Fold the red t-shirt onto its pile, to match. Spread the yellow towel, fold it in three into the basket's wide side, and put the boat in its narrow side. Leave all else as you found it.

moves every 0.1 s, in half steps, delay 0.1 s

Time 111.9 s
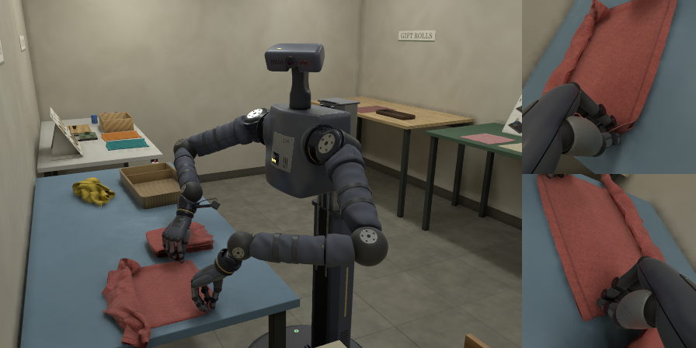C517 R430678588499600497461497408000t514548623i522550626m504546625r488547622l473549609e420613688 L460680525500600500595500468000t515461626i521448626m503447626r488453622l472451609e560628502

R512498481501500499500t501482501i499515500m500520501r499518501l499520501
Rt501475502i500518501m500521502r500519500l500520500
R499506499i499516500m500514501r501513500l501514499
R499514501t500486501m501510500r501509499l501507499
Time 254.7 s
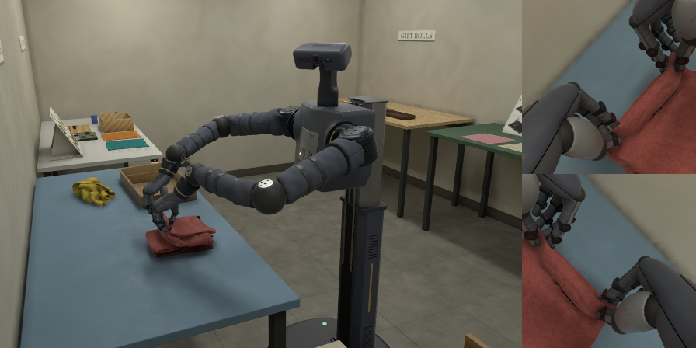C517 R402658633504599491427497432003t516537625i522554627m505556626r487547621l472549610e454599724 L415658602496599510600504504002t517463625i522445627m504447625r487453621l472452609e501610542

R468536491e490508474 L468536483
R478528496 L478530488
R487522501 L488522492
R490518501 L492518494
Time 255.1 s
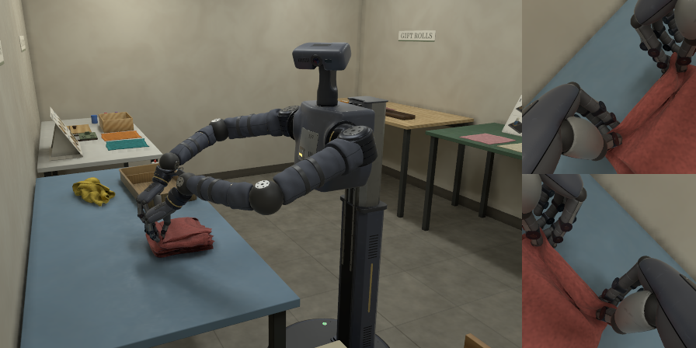C517 R397665631505599491427497432003t516537625i522554627m505556626r487547621l472549610e453601720 L410665601496599510600503504002t517463625i522445627m504447625r487453621l472452609e500612546

R491518502 L492518494
R494514503 L495514494
R496508504 L497508494
hold
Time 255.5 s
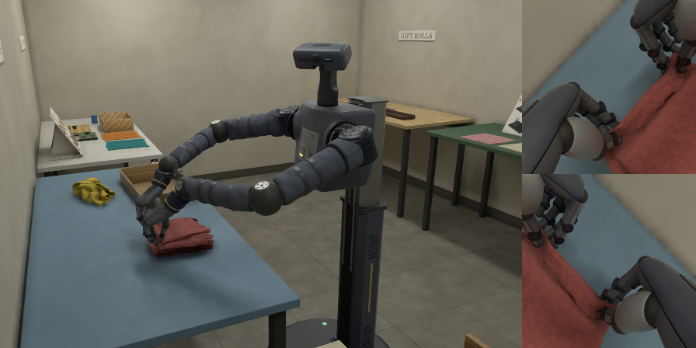C517 R397666630504599491427497432003t516537625i522554627m505556626r487547621l472549610e453601719 L409667600496599510600504504002t517463625i522445627m504447625r487453621l472452609e499613547

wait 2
Rm500488494 Lt504460479
Rt503533485i498481492m500493496r500505501l499504500 Lt502470486i498518492m500505497r500495501l499495500
Rt500509495i499499498m500504498r499514501l499512501 Lt500492496i499498499m500494500r499486501l498486501
Rt500491499i500512500m500512500r500518500l500518500 Lt498510499i499487500m500487500r499483501l500481500
Rt500486500i503515500m500512500r500520501l501519500 Lt497514500i496486499m500486500r500481501l501483500
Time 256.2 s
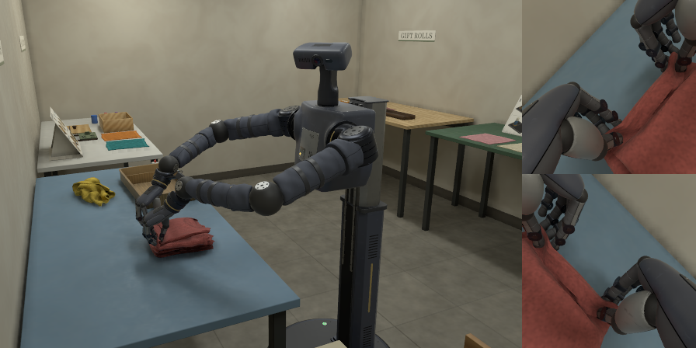C517 R396667631504599491427497432008t516537624i520559627m504561625r487558622l471559610e453602719 L409667600496599510600504504007t517462624i523439627m504441625r486442622l470440610e499613547

Rt499483500i502515498m500511500r501511499l501512499 Lt497517500i497488498m500487500r501489499
Rt499487500i501509498m500504500l501506499 Lt498513500i498494498m500494500r501494499l501494499
Rt499491499i500501499r500501499 Lt498509499i499499499m500499500
R499498499t499493499i499499500r500502500l500502500 Lt499507499i500500501m501500500r500498500l500497500
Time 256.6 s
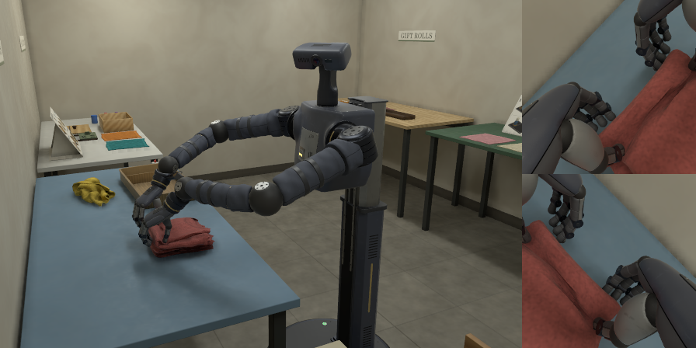C517 R396667631504600491427497432036t515521624i522572625m504570625r488569621l472571609e453602719 L409667600496599510600504504035t514479624i521429625m504429625r487430622l472429609e499613547

R496490498t499496500l500502500 L497490497t499504500i500500501m501500500l500498500
R492480500t500498500i500501500r500499500l500499500 L493480493t500501500i500499500m500498500r500497500l500498500
R487474501t500502501i500501500m500502500r500502500l500502500 L490474492t501497501
R489474502t501502501i500499500m500499500r500499500l500499500 L492472491t501498501i500497500m499496500r500496500l500496500
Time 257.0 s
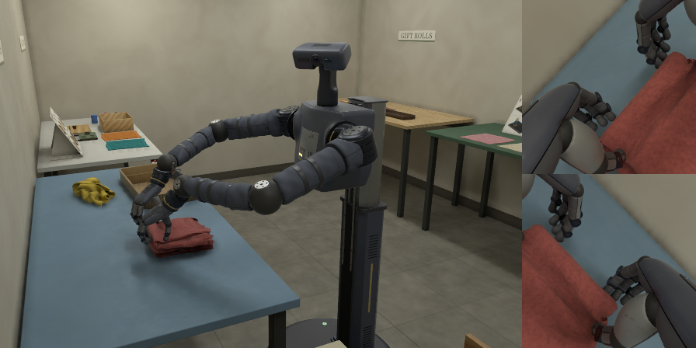C517 R394664631504600491427497432039t515517624i521572625m504570625r488570621l472572609e452600719 L408664599496599510600503504039t514482624i521429625m504428625r487428622l472426609e499611546

R491464505i500499500m499500500r500501500l500501500 L496462490m500497500
R494450514t500499500i500502500m500503500r500503500l500504500 L505450487t501502500i500495500m500495500r500496500l500495500
R496442517t500498500i500506500m500506500r500506500l500507500 L511444485m500497500
R499442517m500506500r500506500 L512442486
